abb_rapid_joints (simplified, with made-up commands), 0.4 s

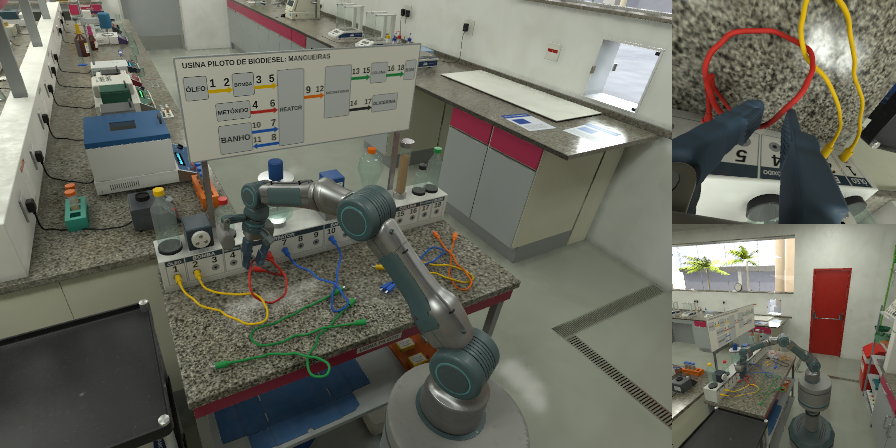R joints -32 42 68 10 63 16, 605 399 110, 2 19 -98, -20 96 18, 26. Torso joints 97. Base. Camera -462 527 962, 78 -30 -55, -34 -94 4
MoveAbsJ [-31.7,42.0,68.1,9.6,63.3,16.2], v10, fine, tool0;
g_MoveTo 26.3;
Set_torso [96.7];
Set_base [0.0,0.0,0.0];

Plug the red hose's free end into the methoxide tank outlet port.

MoveAbsJ [-31.7,42.4,68.5,9.7,62.7,16.1], v20, fine, tool0;
g_MoveTo 0.3;
Set_base [0.0,-0.2,0.0];
